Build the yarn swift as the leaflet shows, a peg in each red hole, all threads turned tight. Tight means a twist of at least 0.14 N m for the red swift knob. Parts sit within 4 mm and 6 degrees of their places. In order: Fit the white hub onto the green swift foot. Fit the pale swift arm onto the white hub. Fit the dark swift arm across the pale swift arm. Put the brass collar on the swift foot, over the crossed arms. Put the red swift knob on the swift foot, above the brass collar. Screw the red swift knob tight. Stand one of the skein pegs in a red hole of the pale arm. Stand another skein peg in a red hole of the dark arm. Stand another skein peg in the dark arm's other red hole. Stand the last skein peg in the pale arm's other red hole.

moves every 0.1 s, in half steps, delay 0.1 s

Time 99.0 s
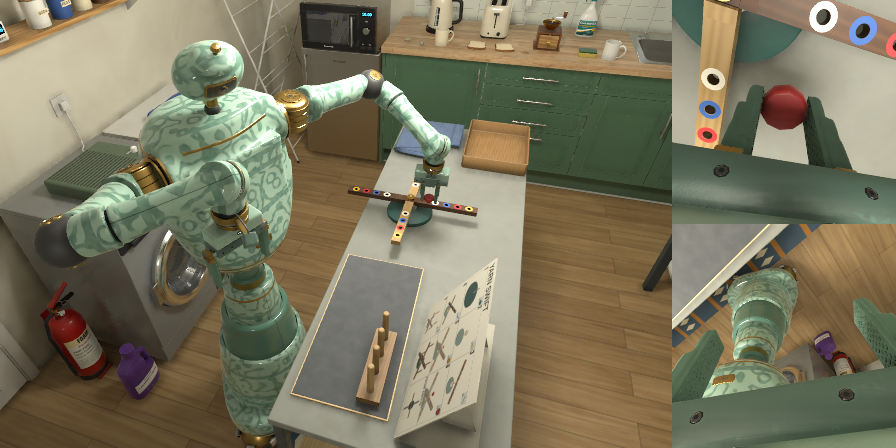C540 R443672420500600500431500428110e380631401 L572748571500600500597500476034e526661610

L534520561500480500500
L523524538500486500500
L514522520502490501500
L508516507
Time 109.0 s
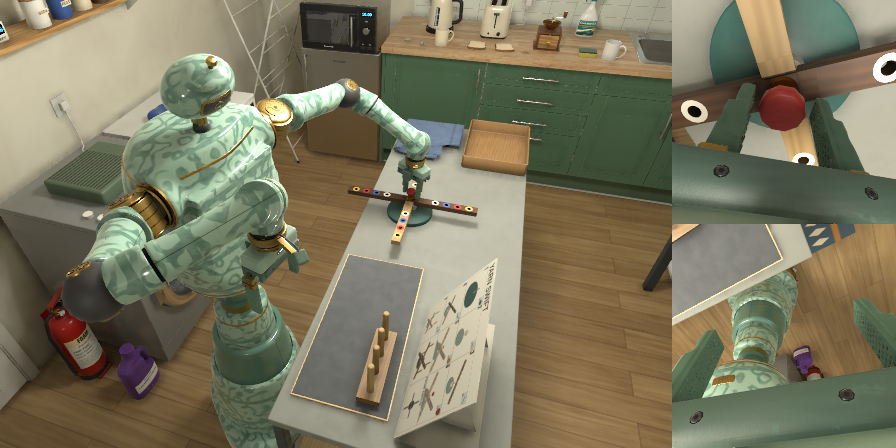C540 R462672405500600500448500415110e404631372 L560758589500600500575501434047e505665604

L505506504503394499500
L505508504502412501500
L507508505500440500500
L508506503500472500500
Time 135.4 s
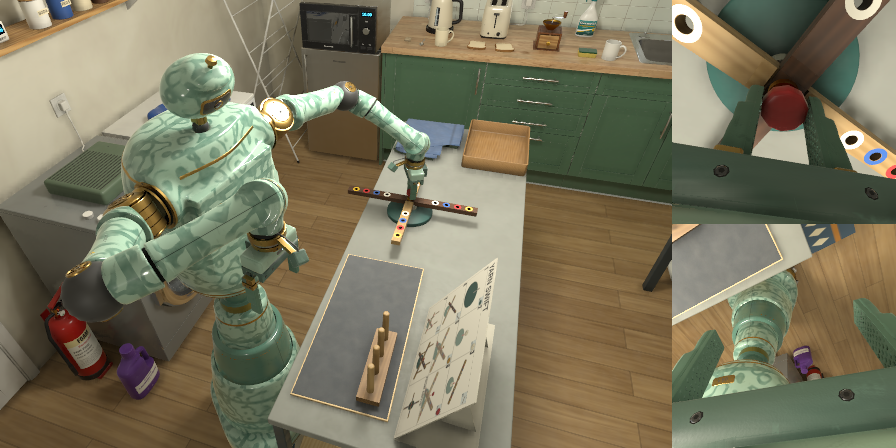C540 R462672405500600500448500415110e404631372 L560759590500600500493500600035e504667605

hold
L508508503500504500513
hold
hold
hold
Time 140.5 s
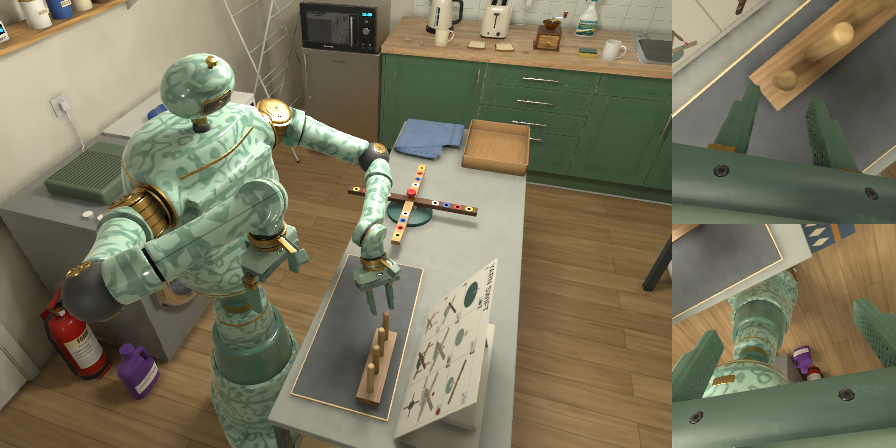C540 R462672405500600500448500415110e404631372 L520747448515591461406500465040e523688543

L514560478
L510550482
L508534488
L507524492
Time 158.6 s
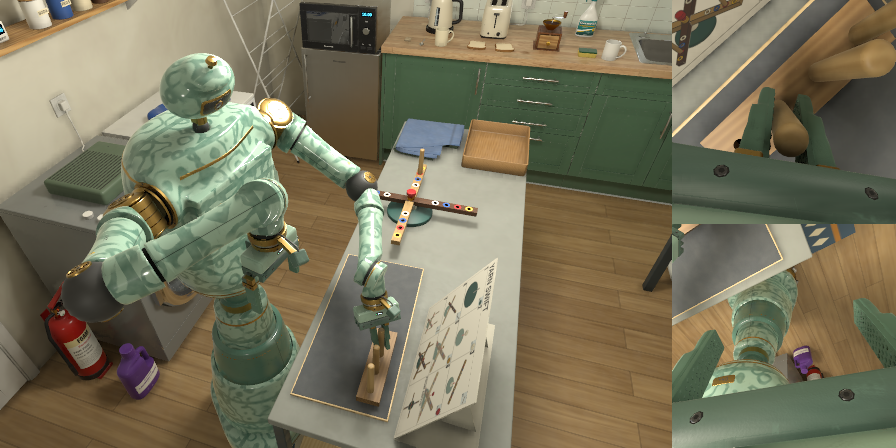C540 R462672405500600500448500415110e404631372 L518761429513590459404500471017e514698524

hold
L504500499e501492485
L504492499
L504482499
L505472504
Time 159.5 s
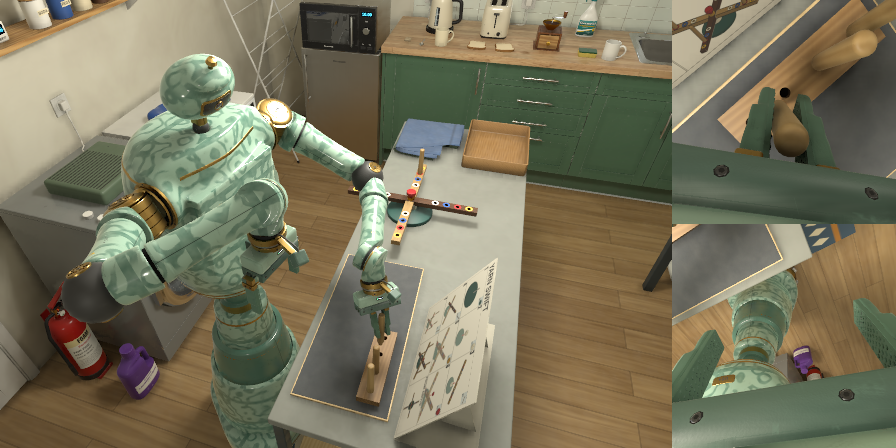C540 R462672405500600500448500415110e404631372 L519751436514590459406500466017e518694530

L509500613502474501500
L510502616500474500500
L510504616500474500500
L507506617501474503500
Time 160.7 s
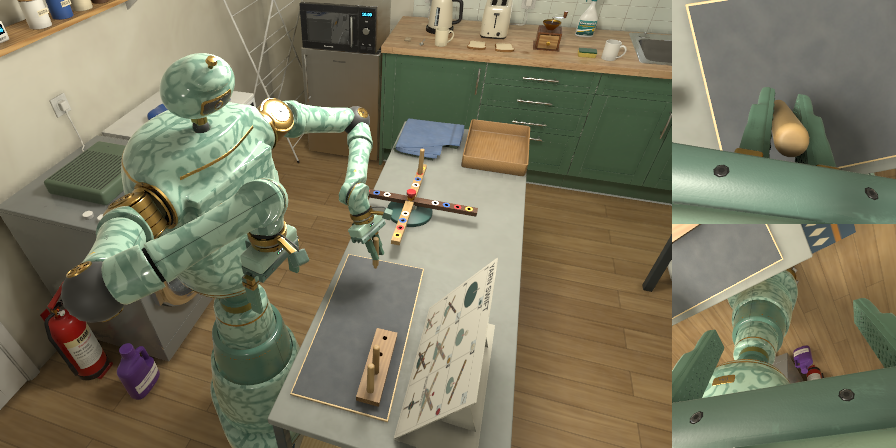C540 R462672405500600500448500415110e404631372 L522749506533590473438500422017e512682590

L503500618502474501500
L503500618502474501500
L503498618500474500500
L501496617500474500500
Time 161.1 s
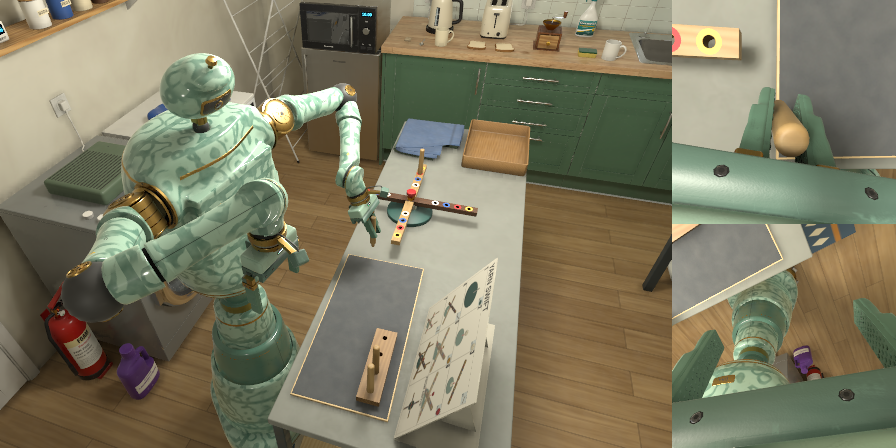C540 R462672405500600500448500415110e404631372 L522749530538591480453500412017e503669606

L499496616499474502500
L499494616501474503500
L498492618502474501500
L496492618502474501500e441426522
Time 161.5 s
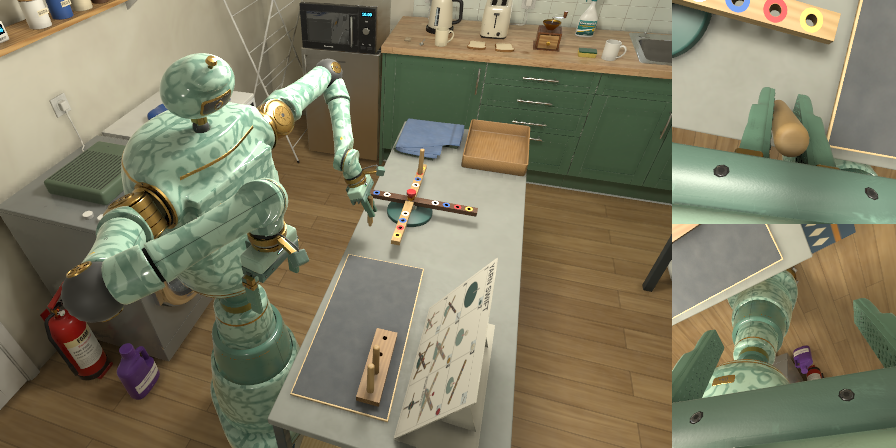C540 R462672405500600500448500415110e404631372 L522747554540591487470500405017e492652615

L496490619500474500500
L495488617500474500500
L492490612502476501500
L492492607502476501500
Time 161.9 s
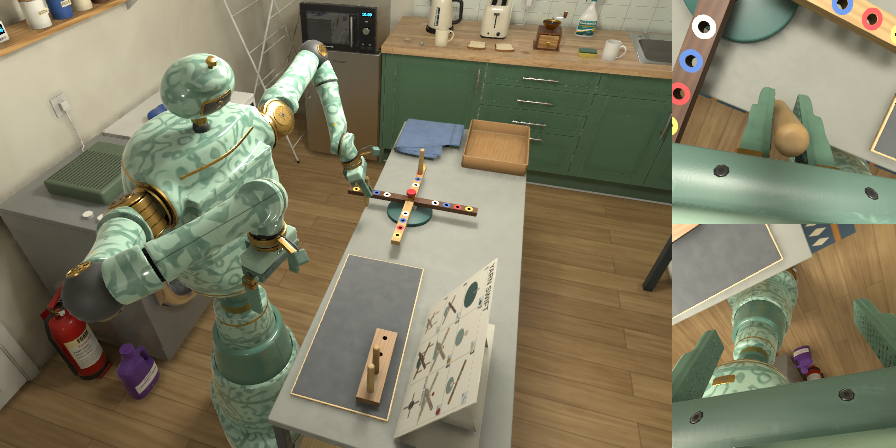C540 R462672405500600500448500415110e404631372 L520744578542591495488499401017e480638618

L493496593502480501500
L494502572500486500500
L496508547500492500500
L499514527
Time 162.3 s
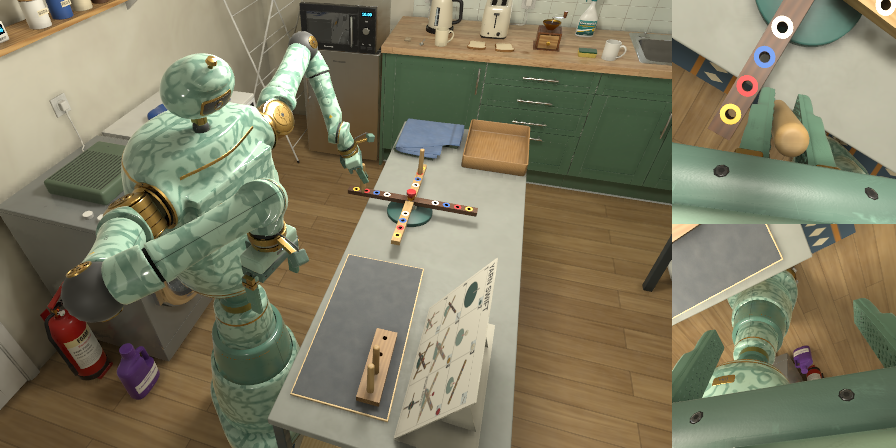C540 R462672405500600500448500415110e404631372 L518743595542591500501500400017e473631619

L502512511
hold
hold
hold
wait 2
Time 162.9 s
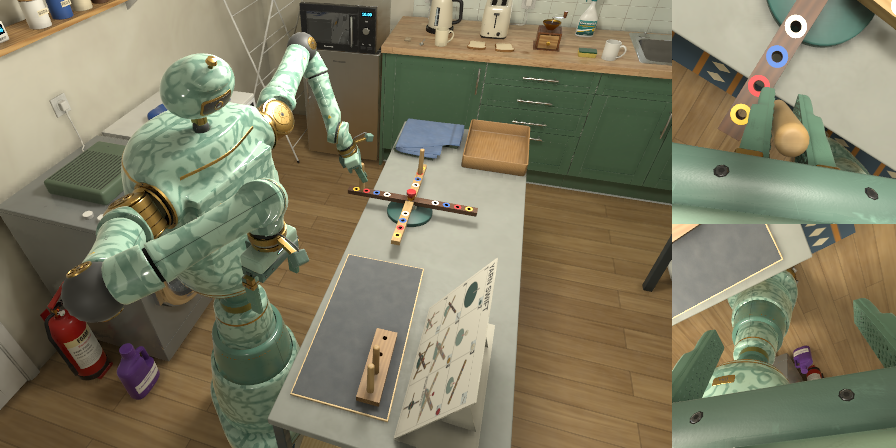C540 R462672405500600500448500415110e404631372 L518745597542591501502500400017e472632619

L507502505
hold
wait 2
L507504509499498502509
L514504515
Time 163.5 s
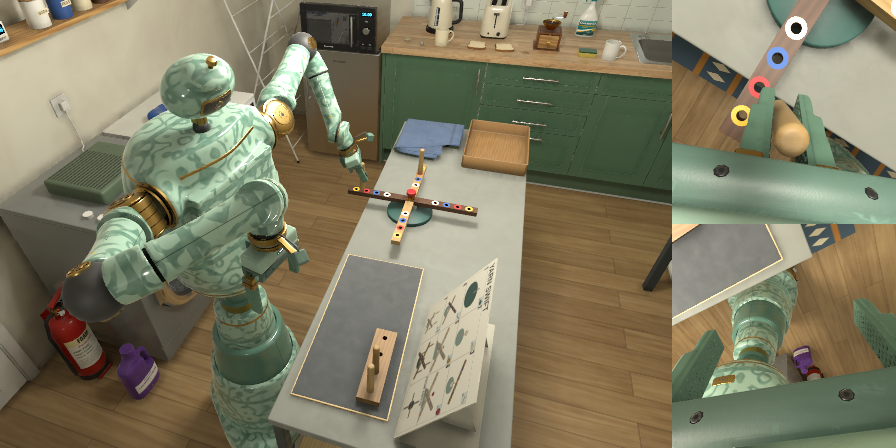C540 R462672405500600500448500415110e404631372 L518744597542591501502500400017e472632619

L518508521
L519510524500502500509
L519510524
L515510522498500499500
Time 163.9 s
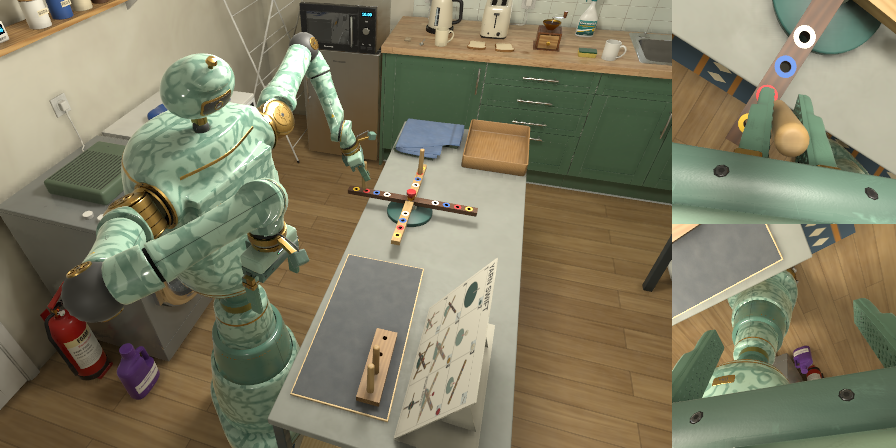C540 R462672405500600500448500415110e404631372 L520745601542591500502499400018e474632619

L514512515
L509514510
L507514505
L505510504
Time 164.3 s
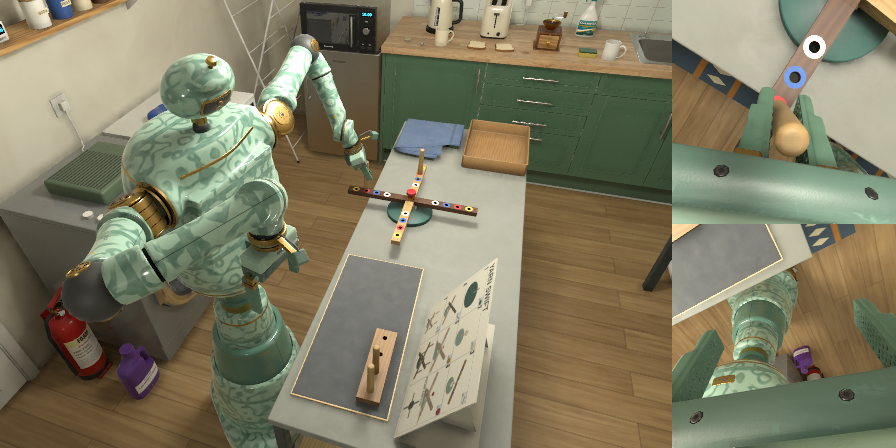C540 R462672405500600500448500415110e404631372 L522747603542591500502498400018e474634619

L503506503
hold
hold
hold
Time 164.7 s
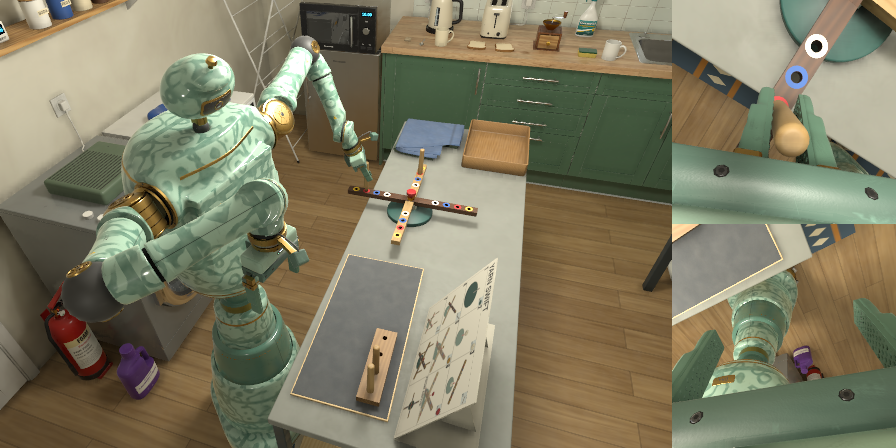C540 R462672405500600500448500415110e404631372 L522748604542591500502499400018e474635620

L506504502
L506506502
hold
L503508503
hold
L504506501
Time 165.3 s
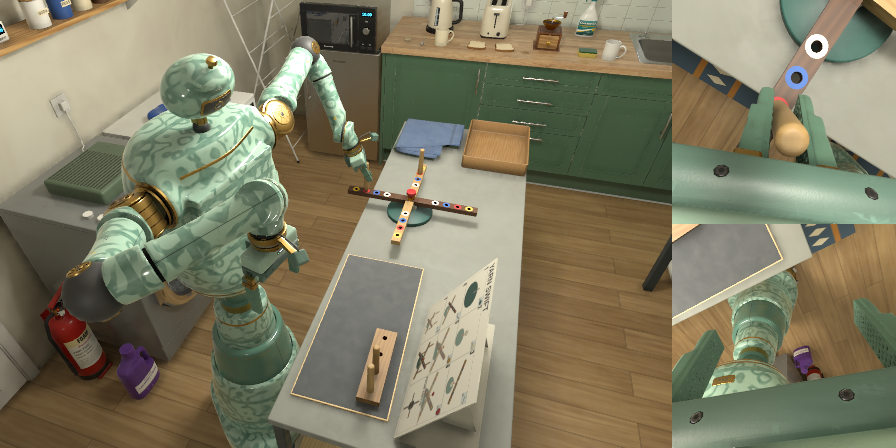C540 R462672405500600500448500415110e404631372 L522749604542591500502499400018e475635620

L506506502
hold
L504508501
hold
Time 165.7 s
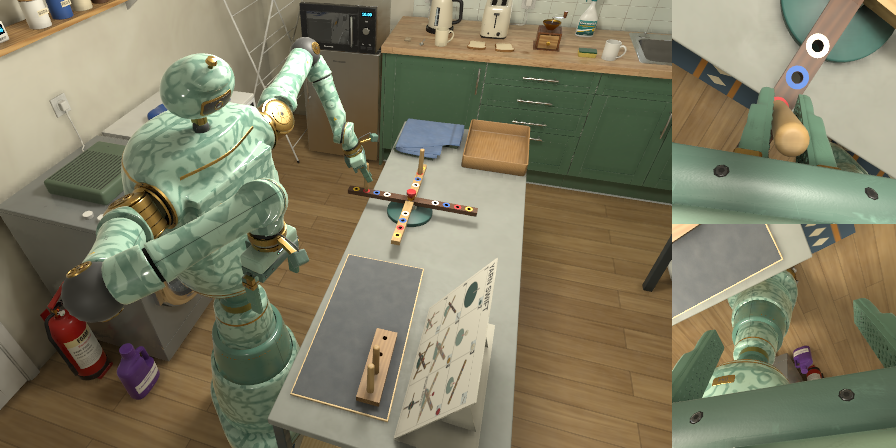C540 R462672405500600500448500415110e404631372 L522749604542591500502499400018e475636620

L504506501
L503506503
hold
hold
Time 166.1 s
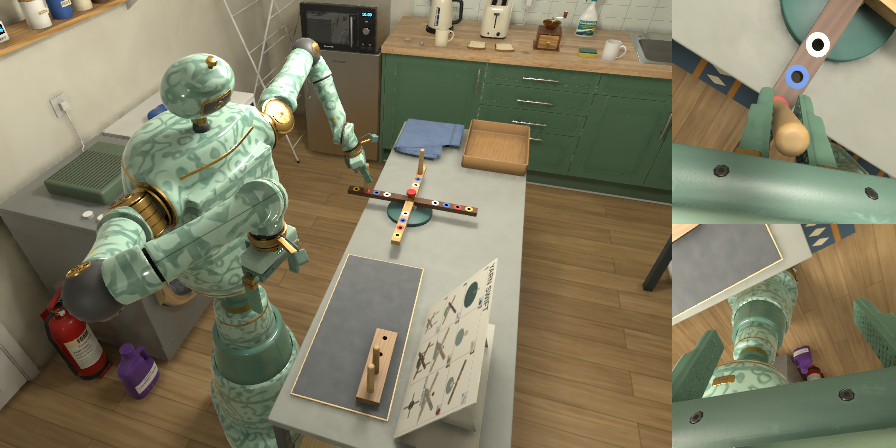C540 R462672405500600500448500415110e404631372 L522750604542591500502499400018e475637620

hold
L506506502
L506508502
L506512502
L506512502
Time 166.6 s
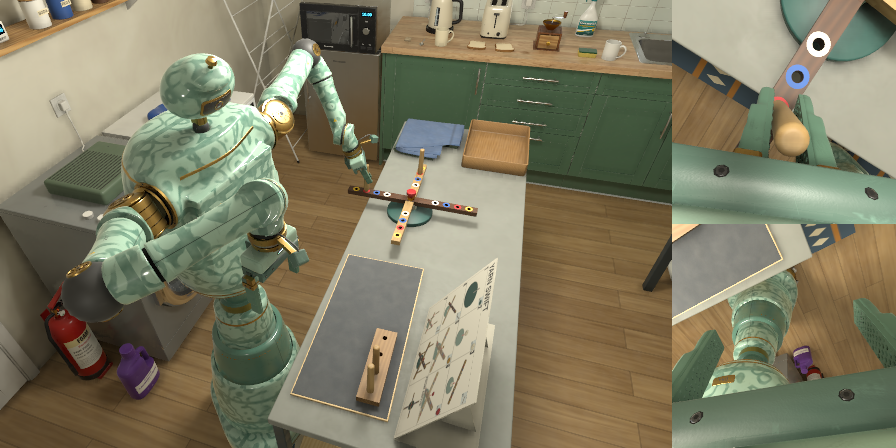C540 R462672405500600500448500415110e404631372 L522751604542591500502499400018e475637620

L506510502
L503508503
L503508503
hold
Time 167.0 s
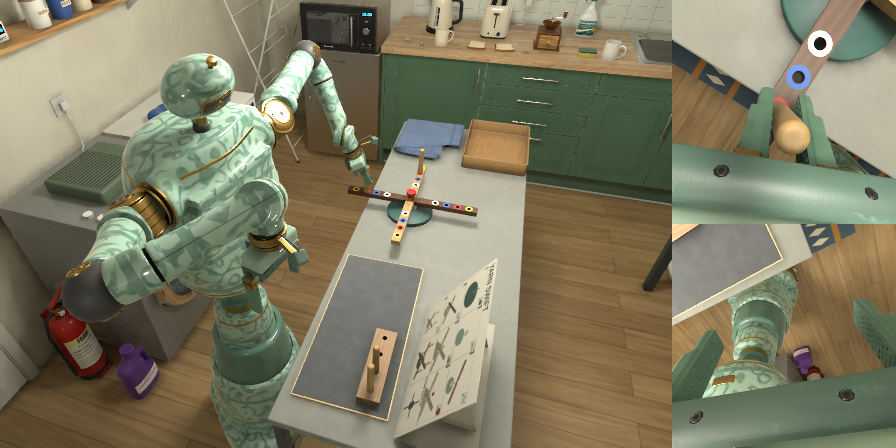C540 R462672405500600500448500415110e404631372 L523752603542591500502499400018e475639620

hold
hold
L504502501499500502510
L504502501499500502503
L506504502500500500497
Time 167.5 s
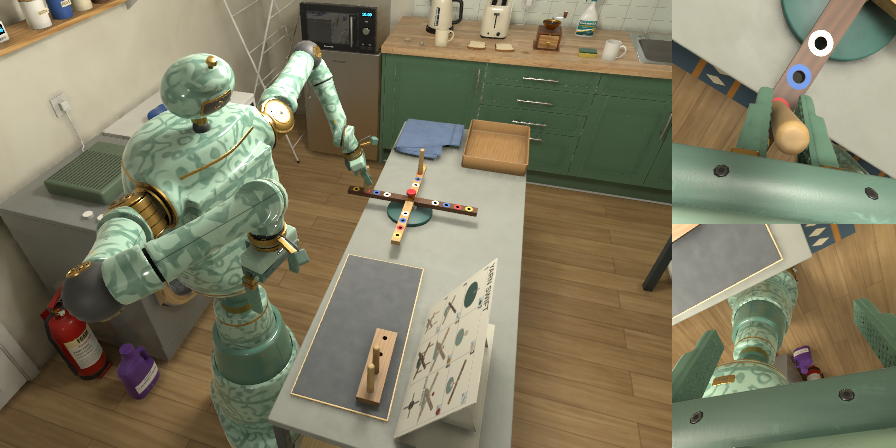C540 R462672405500600500448500415110e404631372 L523752603542591500502498400028e476639620

hold
L503504503
L503502503501500503497
hold
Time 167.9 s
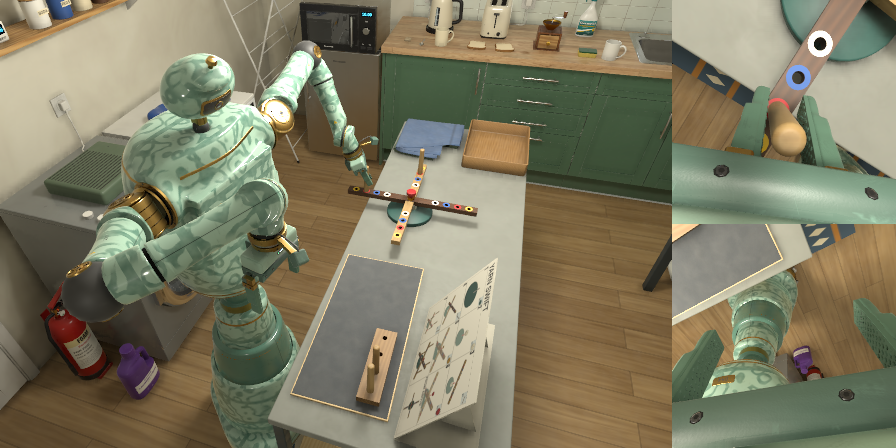C540 R462672405500600500448500415110e404631372 L523752604542591500502498400025e475639620

hold
hold
hold
L504504501500500500518
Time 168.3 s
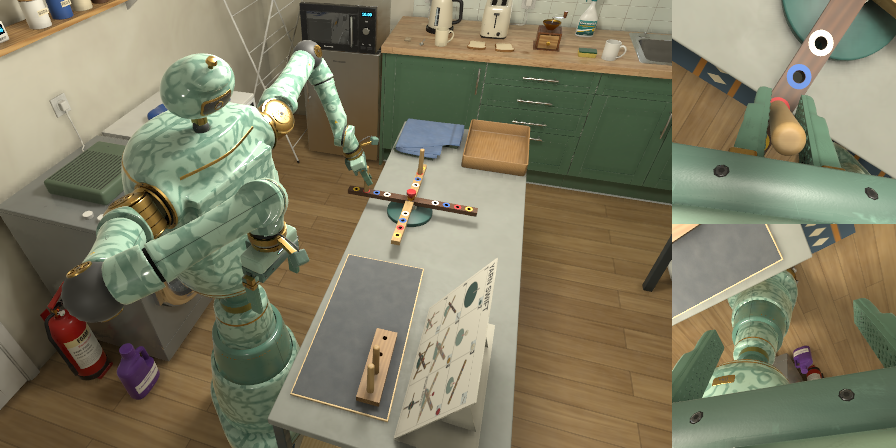C540 R462672405500600500448500415110e404631372 L523752604542591500502499400022e476638620

hold
hold
hold
L501500503
L497492503
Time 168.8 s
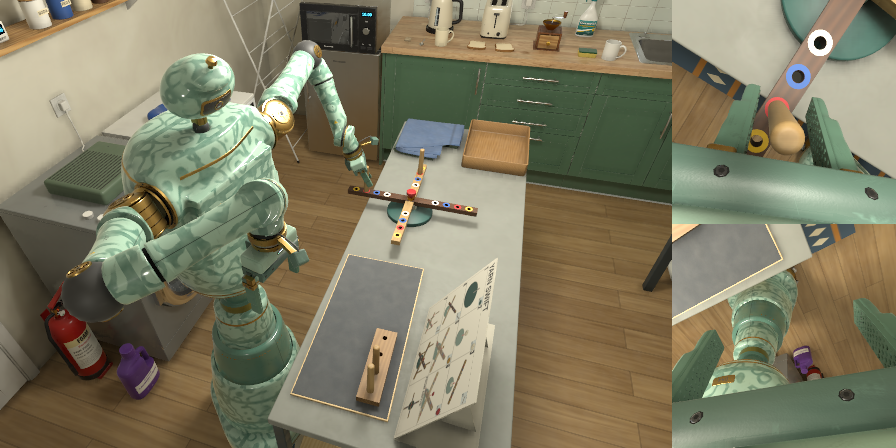C540 R462672405500600500448500415110e404631372 L523752603542591500502499400040e476639620

L486478504
L471462503
L460452492
L453450477
